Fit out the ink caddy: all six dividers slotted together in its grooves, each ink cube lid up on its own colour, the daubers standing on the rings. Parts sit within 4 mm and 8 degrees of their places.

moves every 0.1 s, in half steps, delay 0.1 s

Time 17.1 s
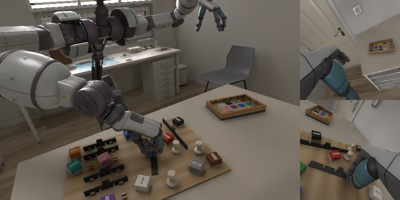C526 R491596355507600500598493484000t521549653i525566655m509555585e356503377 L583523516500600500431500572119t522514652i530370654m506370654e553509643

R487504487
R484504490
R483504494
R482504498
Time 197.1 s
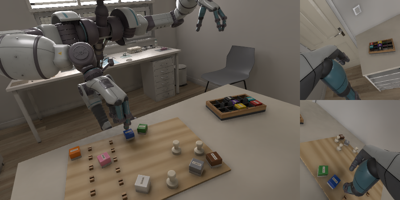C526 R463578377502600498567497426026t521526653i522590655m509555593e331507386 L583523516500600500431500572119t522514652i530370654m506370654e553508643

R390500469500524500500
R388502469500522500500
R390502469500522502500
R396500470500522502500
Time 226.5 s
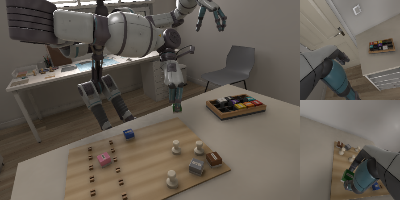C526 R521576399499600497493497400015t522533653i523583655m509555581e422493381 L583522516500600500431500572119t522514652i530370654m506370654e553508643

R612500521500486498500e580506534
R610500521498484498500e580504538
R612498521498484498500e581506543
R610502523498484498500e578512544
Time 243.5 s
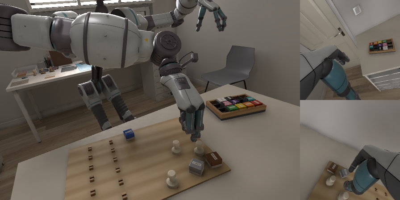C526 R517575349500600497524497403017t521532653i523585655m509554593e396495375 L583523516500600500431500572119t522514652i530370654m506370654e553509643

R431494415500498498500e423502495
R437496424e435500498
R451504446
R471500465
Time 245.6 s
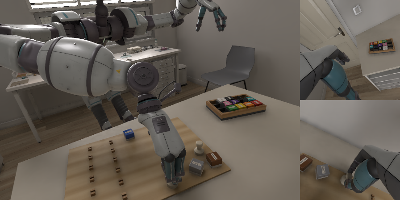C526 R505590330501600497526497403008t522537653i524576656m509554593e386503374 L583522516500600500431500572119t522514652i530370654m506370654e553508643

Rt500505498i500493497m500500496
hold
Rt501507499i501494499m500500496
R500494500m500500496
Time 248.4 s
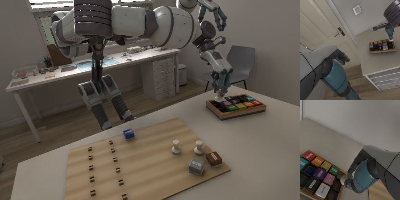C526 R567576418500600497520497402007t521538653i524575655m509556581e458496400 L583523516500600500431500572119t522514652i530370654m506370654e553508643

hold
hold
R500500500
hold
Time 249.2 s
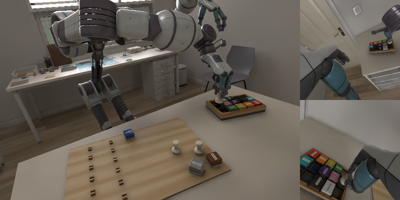C526 R567578419501600497520497402007t521538653i524575655m509556581e459497400 L583523516500600500431500572119t522514652i530370654m506370654e553508643

R500508498
R500510498498500500500
R500512500
R500512500
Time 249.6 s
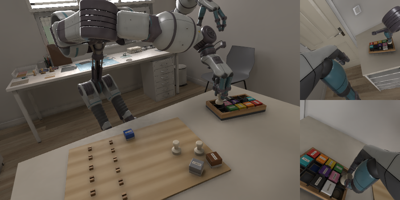C526 R567580419501600496520496402007t521538653i524575655m509556581e459498400 L583523516500600500431500572119t522514652i530370654m506370654e553508643

R500510500
R500510500
R500510500
R500512500
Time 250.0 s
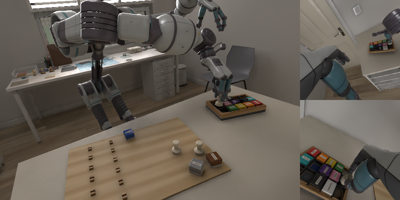C526 R567582419501600496520496402007t521538653i524575655m509556581e459500400 L583523516500600500431500572119t522514652i530370654m506370654e553508643

R500512500t502506499
R500512500
R500512500
R500510500
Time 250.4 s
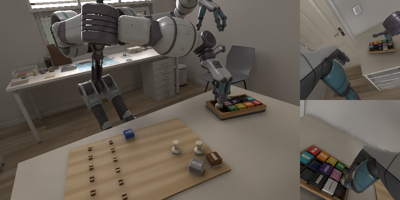C526 R567584418501600496520496402007t522537653i524575655m509556581e459501400 L583523516500600500431500572119t522514652i530370654m506370654e553508643

R500510500
R500510500
R500512500
R500512500e505502503
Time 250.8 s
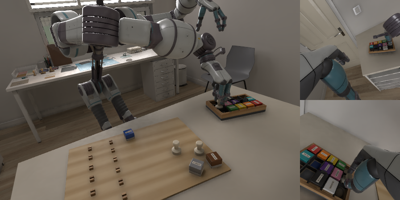C526 R567587418501600496520496402007t522537653i524575655m509556581e459502400 L583523516500600500431500572119t522514652i530370654m506370654e553508643

R500510500e505500503
R500508500e505500503
R500506500
Rt500505499
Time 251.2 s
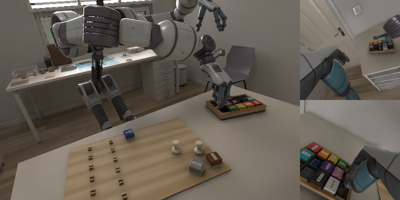C526 R567588418501600496520496402007t522538653i524575655m509556581e460503401 L583522516500600500431500572119t522514652i530370654m506370654e553508643

hold
R500500500
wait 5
R500502500t500504499i501496499
R500504500t500501500i500499500
Rt500499500i500501500
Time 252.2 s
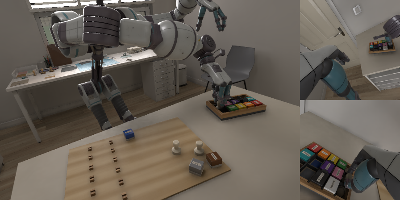C526 R567588418501600496520496402007t522537653i524575655m509556581e460503401 L583523516500600500431500572119t522514652i530370654m506370654e553508643

hold
Rt500499500i500501500
R500498500t500499500i500501500
R500488500t500496500i499504500
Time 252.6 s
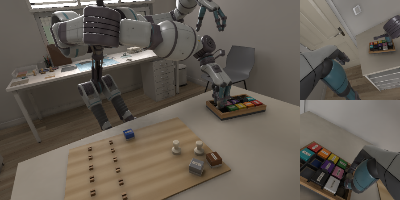C526 R567589418501600496520496402010t522536653i524577655m509556581e460503401 L583523516500600500431500572119t522514652i530370654m506370654e553508643

R498474500t500494500i499508500m500500503
R495450495t500496500i499506500
R485434484500496500500t500499500m500497506e475462484
R462440461500488500500t500501500i500501499m500500505e441456462
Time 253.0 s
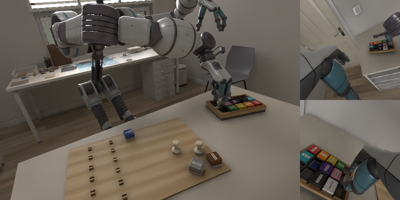C526 R567582418501600496520496402018t522531653i523584655m509555584e457498399 L583523516500600500431500572119t522514652i530370654m506370654e553508643

R436462438502482502500m500500503e410468443
R421484423502478502500m500500503e392482435
R418496418502478500500m500500503e385488437
R420500418502478500500e382492443
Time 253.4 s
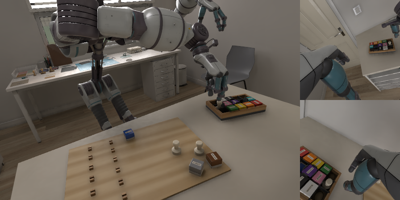C526 R554575405501600496533496406017t522532653i523584654m509554589e438493387 L582523516500600500431500572119t522514652i530370654m506370654e553508643

R421498421502478500500m500500503e382494451 Le500500498
R421498423502478500500m500500503e379498456
R419496422500478500500e379496463
R417504422502478500500e380506469 Le500502498
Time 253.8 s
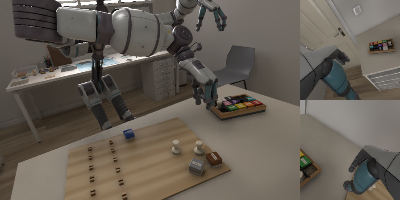C526 R541574391501600497546496411017t522532653i523584654m509554592e420492380 L583522516500600500431500572119t522514652i530370654m506370654e553508643

R419500420502476500500e379504475
R422496419500476500500e381504483
R421502423500478500500e386508487
R428498428500480498500e395510493
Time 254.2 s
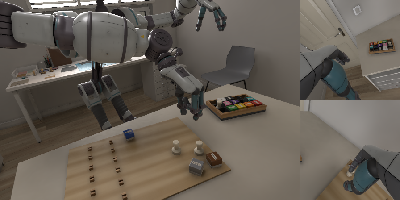C526 R522575373501600497561497421017t522532653i523584654m509554593e390493375 L583523516500600500431500572119t522514652i530370654m506370654e553508643

R434498436502482498500e411510496
R451500452502488500500e436508500
R470500469500492500500e461504499
R489502487e483500502
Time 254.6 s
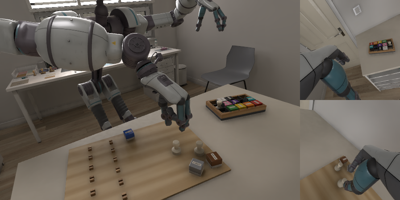C526 R510574362502600498570497428017t522532653i523584654m509554593e376495375 L582522516500600500431500572119t522514652i530370654m506370654e553508643

hold
hold
hold
hold
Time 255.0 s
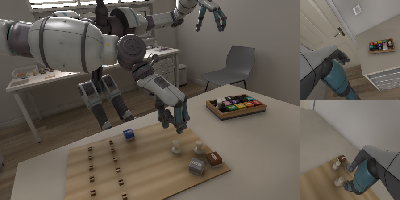C526 R509574361502600498570497429017t522532653i523584654m509554593e375495375 L583523516500600500431500572119t522514652i530370654m506370654e553508643

R502508498
R504518499
R509538498
R513552495
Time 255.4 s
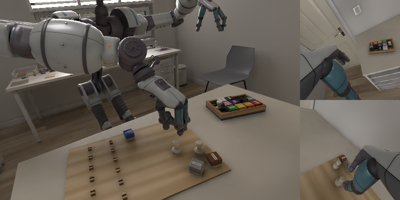C526 R510577360502600498570497429017t522532653i523584654m509554593e376496375 L583522516500600500431500572119t522514652i530370654m506370654e553508643

R510556494e521524497
R505550497t500502500e511518498
R502538500t499505500i500496500e509514498 Le500500500
R500524502t499505500
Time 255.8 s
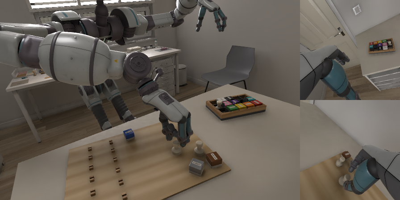C526 R512587360502600498570497429016t522533653i523584654m509554593e380500374 L583522516500600500431500572119t522514652i530370654m506370654e553508643

R498520502t500505500
Rt500505500i500496500
R500500500t500504500
Rt500505500i501496500
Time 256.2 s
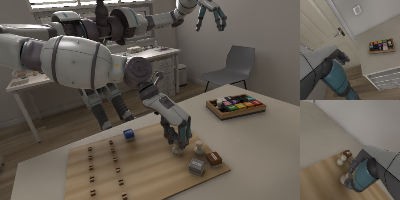C526 R512590360502600498570497429007t521539654i523579655m509554593e380502374 L583522516500600500431500572119t522514652i530370654m506370654e553508643

Rt500502499i500499499
Rt501505498i501495498m500500497
Rm500499496
R500494500t500505499
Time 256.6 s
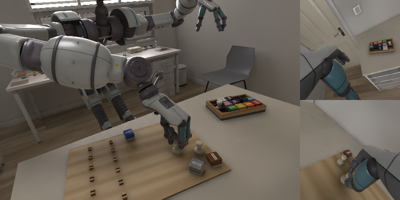C526 R512590360502600498570497429006t522540653i524579654m509554591e380502374 L583523516500600500431500572119t522514652i530370654m506370654e553508643

R500482500m500500496
R502460500m500500496
R503436503m500500496e495470503
R518426522500498500500m500500496e505464503
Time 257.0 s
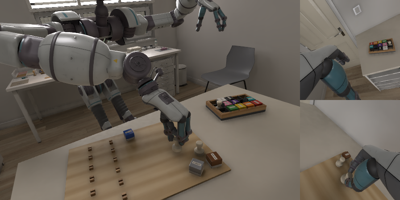C526 R512583360502600498570497429005t521540653i524579654m509554586e379499374 L583523516500600500431500572119t522514652i530370654m506370654e553508643

R540436550500496500500e533464501
R559462575502492502500t501505499m500501497e559476503
R569482583500492502500e571484502
R571496588500492500500e577492505
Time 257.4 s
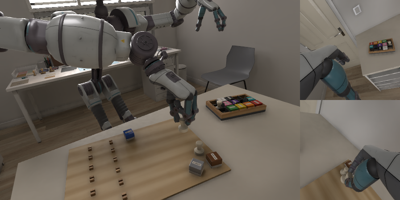C526 R522573373502600498573497432006t521540653i524579654m509555582e389493375 L583523516500600500431500572119t522514652i530370654m506370654e553508643

R570500590500492500500e581492506
R568500589500492500500e582494510
R570498590500492500500e585496515
R570500590500492500500e586498517
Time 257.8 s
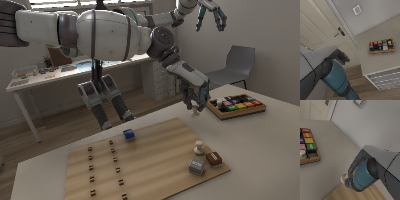C526 R534573388502600498576497436006t521540653i524579654m509555582e401492376 L583522516500600500431500572119t522514652i530370654m506370654e553508643

R571500588500492498500e586496519
R569502587500494498500e585498525
R569500587500492500500e588500528
R571496588500492500500e589498532
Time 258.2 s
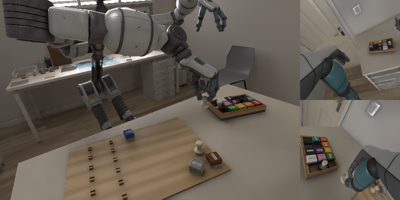C526 R548574406502600498579497439006t521540653i524579654m509555582e418492380 L583523516500600500431500572119t522514652i530370654m506370654e553509643

R568504589500492500500e587506534
R564510582500494498500e580510534
R556520570500494498500e571514532
R540528548
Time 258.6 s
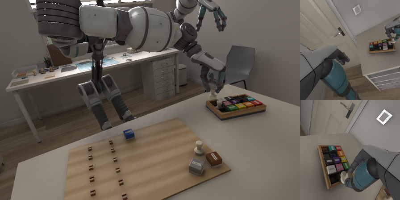C526 R562575424502600498582497443006t521540653i524579654m509555582e436492387 L583523516500600500431500572119t522514652i530370654m506370654e553508643

R517534524500496500500
R503524505
hold
hold
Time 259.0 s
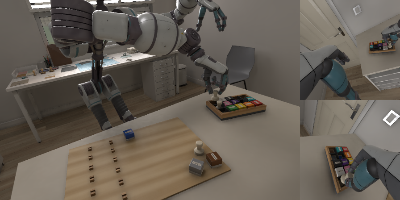C526 R565580428502600498584497445006t521540653i524579654m509555582e443496390 L583523516500600500431500572119t522514652i530370654m506370654e553508643

hold
hold
hold
R500504498500502502500
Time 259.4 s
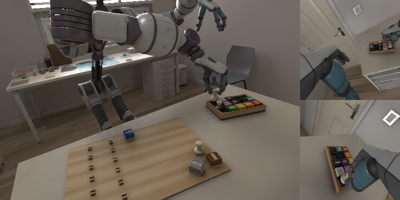C526 R565580428502600498584497445006t521540653i524579654m509555582e442496389 L583523516500600500431500572119t522514652i530370654m506370654e553508643

R498508498
R498510500501500504500
R498510500
R500510500
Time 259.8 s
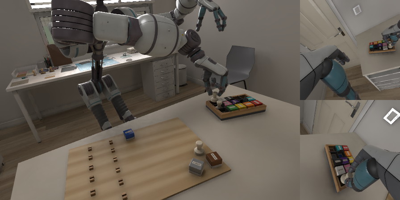C526 R565582428500600499583499445006t521540653i524579654m509555582e443497390 L583523516500600500431500572119t522514652i530370654m506370654e553508643

R500512500
R500512500
R500512500
R500512500
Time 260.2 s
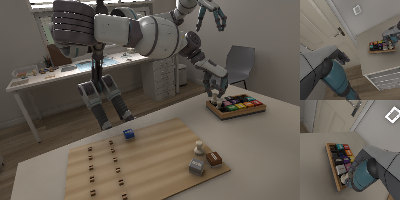C526 R565584428500600499583499445006t521540653i524579654m509555582e443498390 L583523516500600500431500572119t522514652i530370654m506370654e553508643

R500512500
R500512500t502505499i500496500m500501499e505500503
R500510500
R500510500
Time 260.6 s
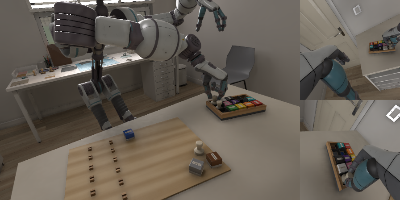C526 R565586428500600499583499445006t522541653i523579655m509556581e444499390 L583522516500600500431500572119t522514652i530370654m506370654e553508643

R500512502t501506499i501494499
R500510500
R500508500
hold
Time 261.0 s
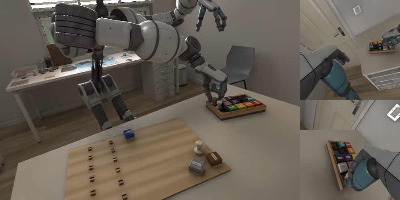C526 R565588428500600499583499445006t523541654i523579655m509556581e444500390 L583523516500600500431500572119t522514652i530370654m506370654e553508643

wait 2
R500504500t500503499i500497499
R500506500t500501500i500499500
Rt500499500i500501500
hold
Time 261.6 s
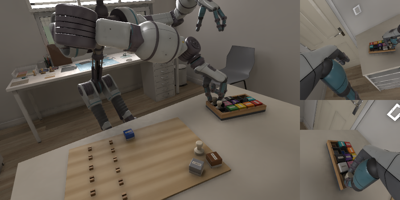C526 R565589428500600499583499445007t523540654i523580655m509556581e444500390 L583522516500600500431500572119t522514652i530370654m506370654e553508643

Rt500499500i500501500
R500498500t500499500i500502500
R500488500t500494500i499506500m500500501
R500474500t500492500i499507500m500499506
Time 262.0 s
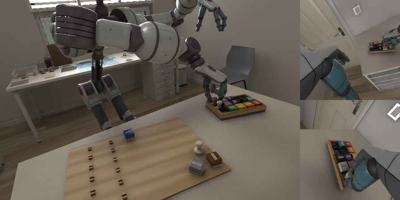C526 R565589428500600499583499445011t522538654i523582655m509556581e444500390 L583523516500600500431500572119t522514652i530370654m506370654e553508643

R499450496t499494500i499504500m500500507e490470498
R493432486i500499500m500500507e479458493
R477436456m500500503e455458482
R459460425500498500500m499500503e431478468
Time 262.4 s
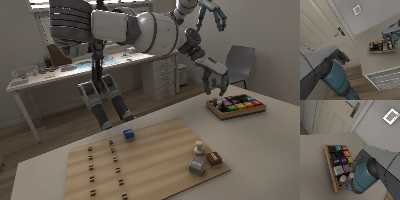C526 R564578426500600498583499445018t522532654i522585655m509555589e442495389 L583523516500600500431500572119t522514652i530370654m506370654e553508643

R450480405m499500503e418490463 Le500498500
R445496399500498500500e418500465
R449494400500498498500m500500502e417498469 Le500494502
R448502404e418504471
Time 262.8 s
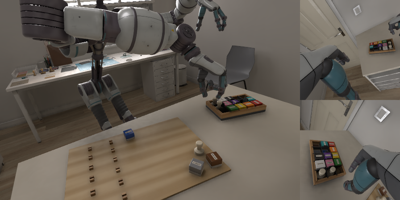C526 R554574407501600498584498446017t522532654i523584655m508555591e427492383 L583522516500600500431500572119t522514652i530370654m506370654e553508643

R448502404500498500500e420510474
R448496402e423504479 Le500500498
R447500400500498500500e426502481
R449496400500496498500e427502486 Le500494502
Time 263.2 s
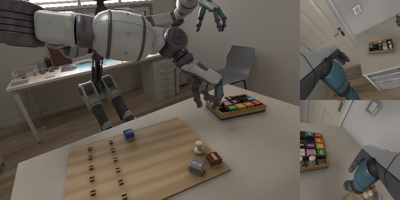C526 R543574385502600498585498447017t522532654i523584655m508555592e408493377 L583522516500600500431500572119t522514652i530370654m506370654e553508643

R446504402e433512487
R450494403e432502491
R450504411500498500500e442506493
R458498421
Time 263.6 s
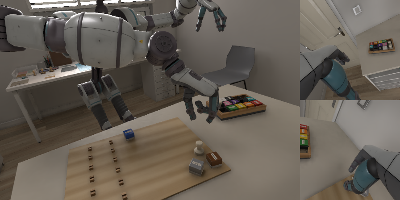C526 R532574366502600499586497449017t522532654i523584655m508555592e394495375 L583522516500600500431500572119t522514652i530370654m506370654e553508643

R468502444
R481502465
R493498484
hold
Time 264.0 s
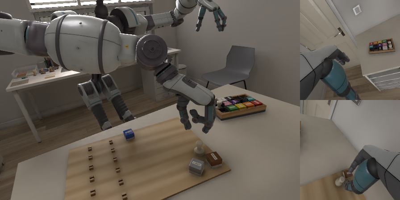C526 R527574357502600499586497450017t522532654i523584655m508555592e390496374 L583523516500600500431500572119t522514652i530370654m506370654e553508643

R500500500
hold
hold
hold
R504508501
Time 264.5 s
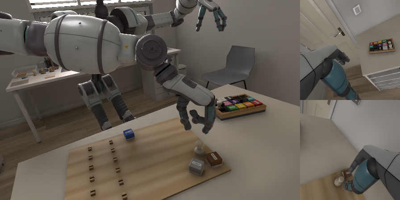C526 R527574357502600499586497450017t522532654i523584655m508555592e390496374 L583523516500600500431500572119t522514652i530370654m506370654e553508643

R506518499
R510538500
R513550499e523518499
R510558500e516518500
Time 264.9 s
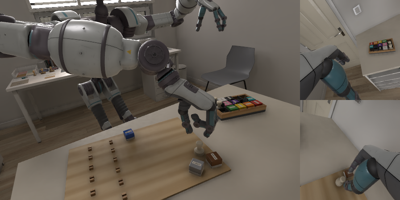C526 R529579357502600499586497450017t522532654i523584655m508555592e391498374 L583522516500600500431500572119t522514652i530370654m506370654e553508643

R506550499t500503500i500497500
R502536500t500506500i501494500
R498528502t500506500i501493500
R498514500t500506500i501493500
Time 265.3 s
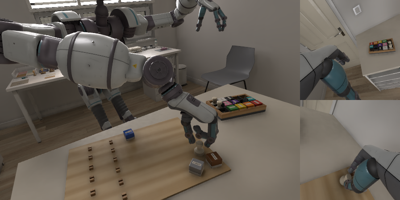C526 R530589357502600499586498450011t522536654i523580655m508555592e394502374 L583523516500600500431500572119t522514652i530370654m506370654e553508643

Rt500506500i501494500
Rt500502499i500497499
Rt500505498i500495498m500499499
R500502500t501507498i501494498m500500496
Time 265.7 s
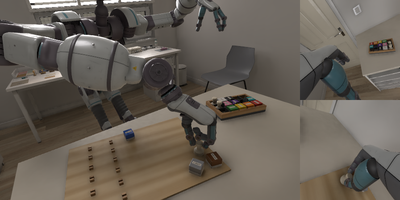C526 R530590357502600499586497450007t522538654i523577655m508555592e394503374 L583523516500600500431500572119t522514652i530370654m506370654e553508643

Ri501493498
Rm500500496
R502494500m500500496
R502482500
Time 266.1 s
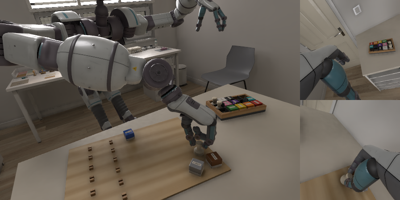C526 R530590357502600499586497450006t522539654i524576655m508555587e394503374 L583523516500600500431500572119t522514652i530370654m506370654e553508643

R502460502t500507498m500500496
R503434505e491468502
R518426522m500500496e509462504
R540436550500502500500e533462507
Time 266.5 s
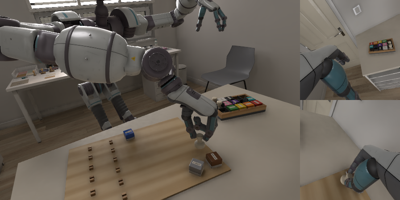C526 R531580358503600499586497449006t521539653i524576655m509555583e393500374 L583523516500600500431500572119t522514652i530370654m506370654e553508643

R559462577e557476509
R569480587500502500500e569482511 Le500496502
R570500591500502502500e577496513
R570496590500504500500e578492518 Le497492503
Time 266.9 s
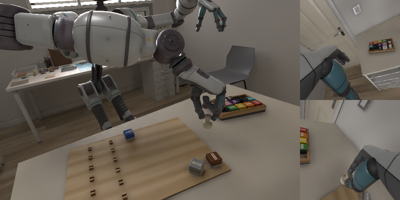C526 R542574373502600499586497448006t521539653i524576655m509555581e403495376 L583523516500600500431500572119t522514652i530370654m506370654e554509642

R566506591e582496520
R570494590498502498500e583490525
R568504591500502500500e586498528
R570506591500502500500e584506529
